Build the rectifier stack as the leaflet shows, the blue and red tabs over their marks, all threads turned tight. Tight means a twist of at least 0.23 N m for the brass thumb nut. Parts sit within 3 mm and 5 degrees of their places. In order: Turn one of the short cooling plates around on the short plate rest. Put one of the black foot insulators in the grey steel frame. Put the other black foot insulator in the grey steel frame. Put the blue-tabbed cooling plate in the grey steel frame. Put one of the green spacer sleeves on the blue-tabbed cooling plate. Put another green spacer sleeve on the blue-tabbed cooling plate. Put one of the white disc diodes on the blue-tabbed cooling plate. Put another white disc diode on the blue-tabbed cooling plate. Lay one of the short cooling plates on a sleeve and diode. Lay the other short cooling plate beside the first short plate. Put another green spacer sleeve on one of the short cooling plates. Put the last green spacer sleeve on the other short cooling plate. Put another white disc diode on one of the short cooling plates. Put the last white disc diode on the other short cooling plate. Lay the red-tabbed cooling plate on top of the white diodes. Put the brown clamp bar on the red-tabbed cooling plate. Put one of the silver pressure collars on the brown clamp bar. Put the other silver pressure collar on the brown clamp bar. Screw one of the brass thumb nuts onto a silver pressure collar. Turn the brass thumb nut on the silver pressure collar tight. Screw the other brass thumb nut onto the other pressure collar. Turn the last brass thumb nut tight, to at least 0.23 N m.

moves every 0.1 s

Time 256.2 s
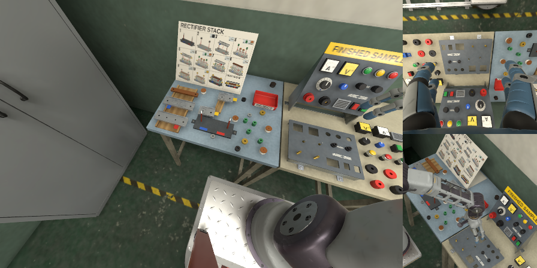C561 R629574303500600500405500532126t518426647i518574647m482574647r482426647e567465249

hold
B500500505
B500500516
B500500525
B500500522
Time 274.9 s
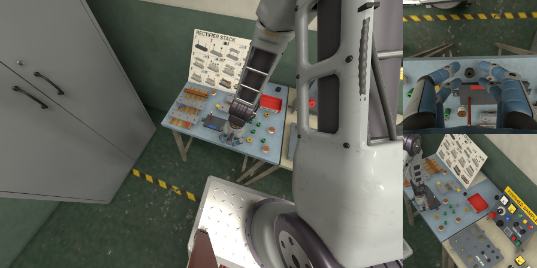C561 R535658328500600501407500537033t518475646i518524646m482525647r482475646e537501316

hold
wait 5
R501510501
R502520502
R502523501500501501500
R501518500e502516514
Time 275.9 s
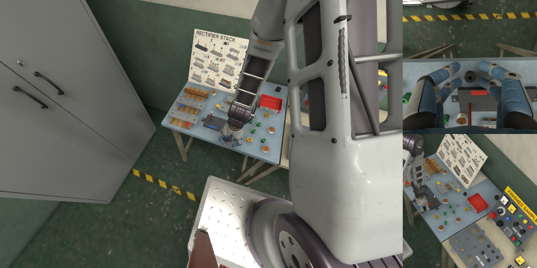C561 R536665329501600499407501537033t518475646i518524646m482525647r482475646e537508321

R500512499e502511509
R500509502
hold
Rt500502500i500497500m500497500r500503500
Rt500506499i500492498m500491498r500508498
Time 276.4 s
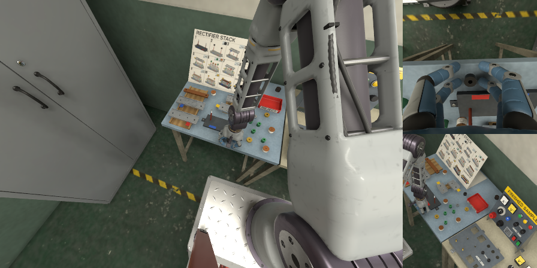C561 R536667328500600501407499538033t518475646i518524646m482524646r482476646e537510323

Rt500509498i500487496m500486496r500514496
R500500499t500511497i500485495m500485495r500516495
R500499499t500509497i500488496m500487495r500514496
R500498500t500506498i500492498m500486496
R500499500r500513496
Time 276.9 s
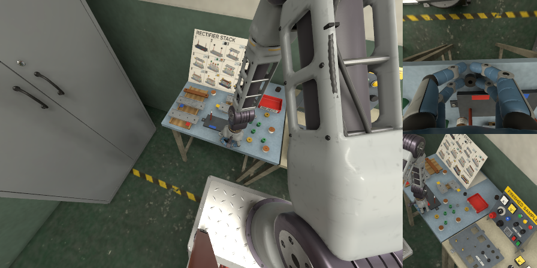C561 R536667328500600501407499537003t518488643i518507641m482518645r482482645e537510323

Rt500501500i500499500
R500500500
Rm500487495
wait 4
R500488500
R501475502499500499500
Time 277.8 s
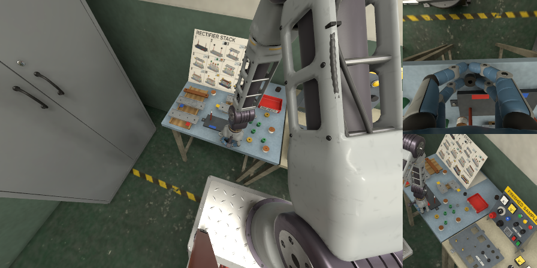C561 R536665328500600501407499538001t518489643i518506641m482518646r482482645e537508322

R502461506
R504455511
R508452518
R512456527
R514465532
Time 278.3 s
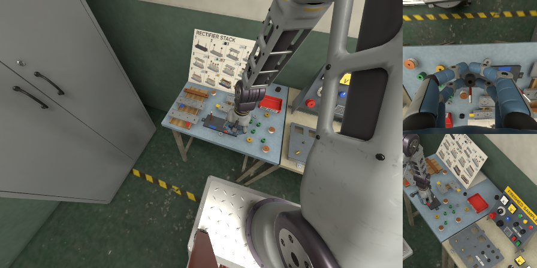C561 R539643336500600500407500538001t518489643i518506641m482518645r482482645e542490307

R514476533
R511492527
R507502518
R503505509
hold
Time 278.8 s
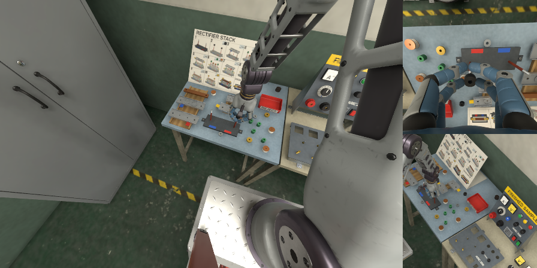C561 R544638348500600500407500537001t518489643i518506641m482518645r482482645e546490307

hold
hold
hold
R500502500
R500504500
R500506500
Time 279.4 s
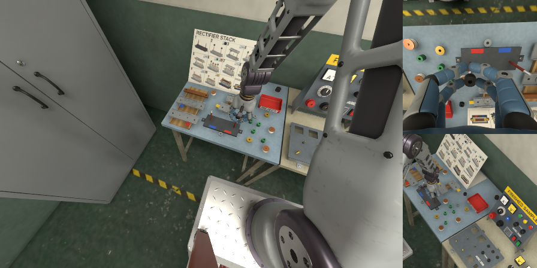C561 R544639348500600500407500537001t518489643i518506641m482518645r482482645e546491308

R500506500
R500505501
R500505500
R500506500
R500506500
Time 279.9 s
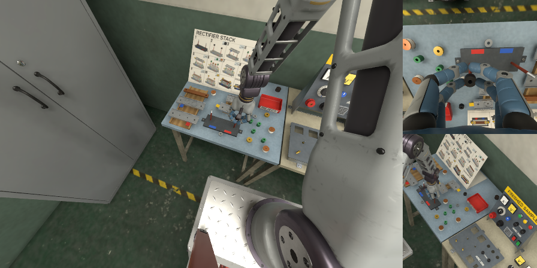C561 R544642348500600500407500537001t518489643i518506641m482517645r482482645e546493310

R500505500
R500505500
R500506500
R500506500
R500506499
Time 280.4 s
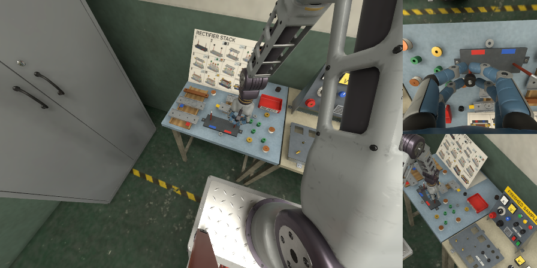C561 R544645348500600500407500538001t518489643i518506641m482517645r482482645e546495312

R500506499
R500505500
R500505500
hold
R500500500
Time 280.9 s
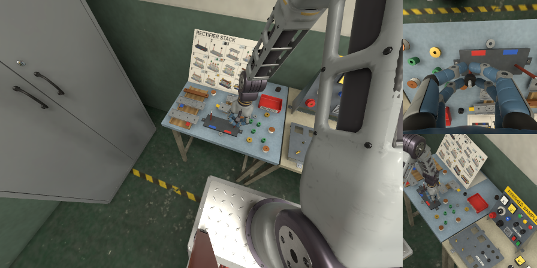C561 R544647348500600500407500537001t518489643i518506641m482517645r482482645e546497313

hold
hold
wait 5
R500499499
hold
R500501500
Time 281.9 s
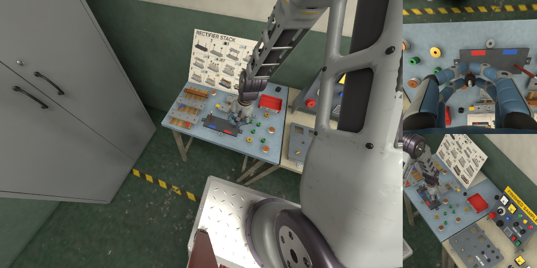C561 R544647348500600500407500537001t518489643i518506641m482517645r482482645e546496313

R500502500
hold
hold
R500514500
R500528499
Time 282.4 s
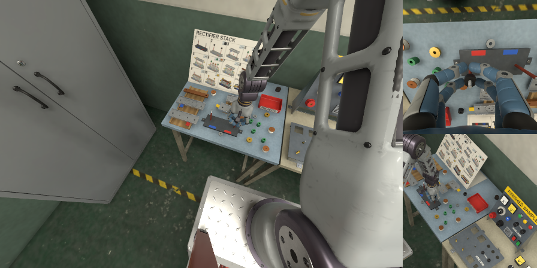C561 R544649348500600500407500537001t518489643i518506641m482517645r482482645e546498315

R500534500
R500531499
R500525499
R500517499
R500509499
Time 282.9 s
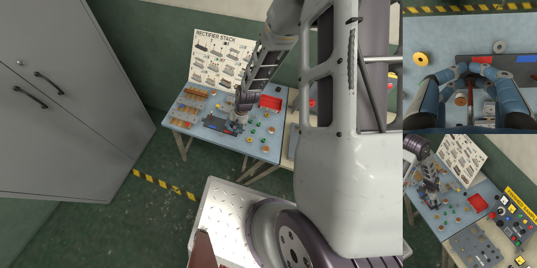C561 R544663348500600500407500537001t518489643i518506641m482518645r482482645e545509323

hold
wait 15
R500500500
R500500500500499500500t500498501i500503502m500490497r500510497
Rt500492503i500511504m500498500r500502500
Rt500488504i500517505m500506501r500495501
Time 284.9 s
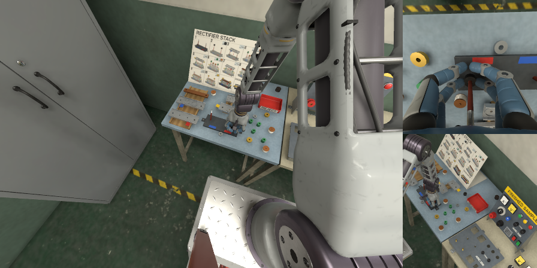C561 R544664348500600500407500537006t518487644i518509643m482518646r482482646e545510324

Rt500489503i500516504m500507501r500494501
R500496500m500507501r500493501
R500482500m500504501r500496501
R500466500m500501500
R500453500
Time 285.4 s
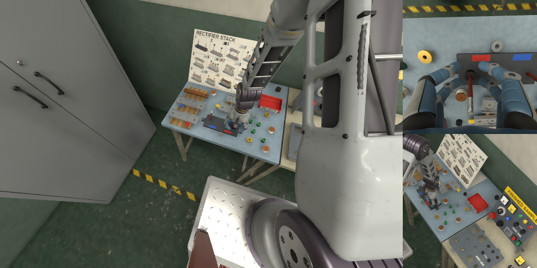C561 R544657348500600500407500537032t518476647i518524647m482525647r482475647e546504320

R501449502r500501500
R508454513
R515466525
R523487536499499500500
R526505541
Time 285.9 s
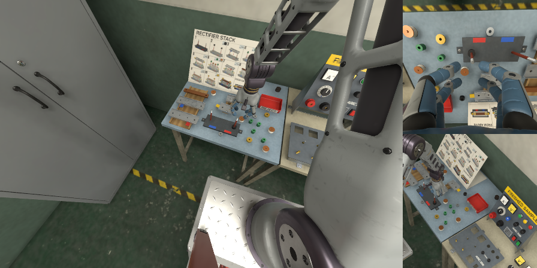C561 R549637357500600500407500536033t518476647i518524647m482525647r482475647e550493310

R528517544500499500500
R528517544
R528518544501499500500
R528518544
R528518544500499500500
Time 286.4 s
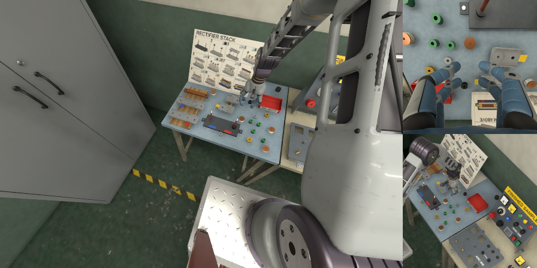C561 R564646380500600500406500534033t518476647i518524647m482525647r482476647e559509323

R527518543
R526517541501499499500
R524516537
R519514530
R513513521
